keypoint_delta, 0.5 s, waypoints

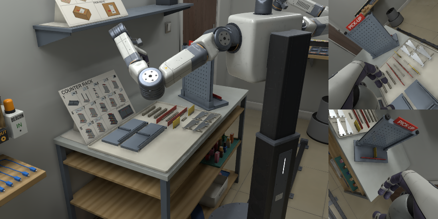R 614 340 1875, 30 94 18, -95 27 18, 32, tips 15 23 124, 23 71 125, 6 70 125, -10 40 66, -21 39 60. L -122 434 1451, -1 100 4, -63 3 -77, 43, tips 15 -18 124, 24 -76 125, 6 -76 125, -10 -40 66, -22 -39 59. Base. Camera 791, -1 40 92, 100 2 0

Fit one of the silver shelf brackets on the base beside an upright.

R500500500504499500496502501t500500500i500500500m500500500l500500500 L545647590553505522565480492t500500500m500500500r500500500l500501500 B500500500
